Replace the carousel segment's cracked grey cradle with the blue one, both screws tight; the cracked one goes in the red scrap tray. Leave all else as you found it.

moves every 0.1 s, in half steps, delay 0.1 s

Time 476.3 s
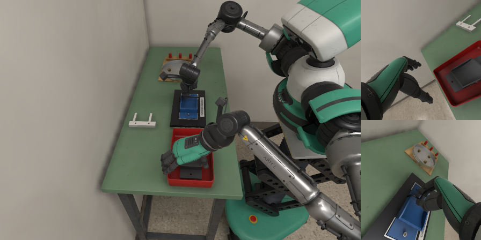C544 R508656445501600502500498600000t515539624i524555625m506553625r490543556l478542551e554581483 L507631335500600500600500493096t515510624i521398625m504396625r488396621l472398604e588603272

R500500500
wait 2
R500502500
R500506500
R499510503
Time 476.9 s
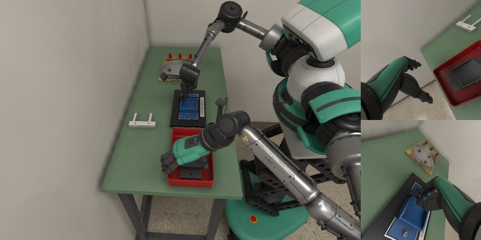C544 R508656445501600502500498600000t515539624i524555625m506553625r490543556l478542551e554582483 L507631335500600500600500493096t515510624i521398625m504396625r488396621l472398604e588603272

R499510503t501515494m500492496
R499508503
R501506502
hold
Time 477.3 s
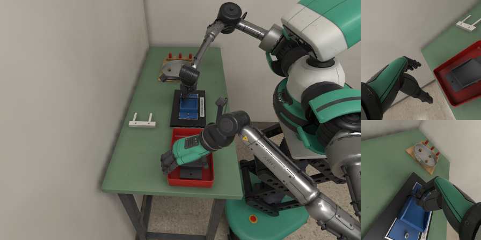C544 R508658445501600502500498600000t515539624i524555625m506553625r490543556l478542551e554583483 L507631335500600500600500493096t515510624i521398625m504396625r488396621l472398604e588603272

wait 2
Rt500508498i499497499m500496498
Rt500501500i500501500m500500501
Rt500499500m500501500
Rt500499500i500502500m500502500
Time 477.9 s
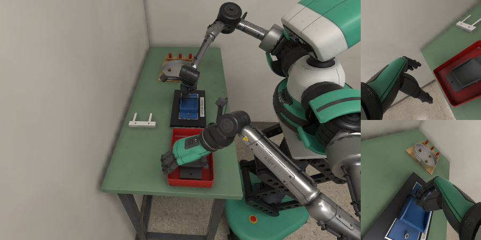C544 R508658445501600502500498600001t515538625i524555625m507554626r490543556l478542551e554583484 L507631335500600500600500493096t515510624i521398625m504396625r488396621l472398604e588603272

Rt500498499i500502500m500502499
Rt500498500i500503500m500503500
Rt500492500i500508500m500509500r500498503l501498502
Ri500507500r501497504l500499503
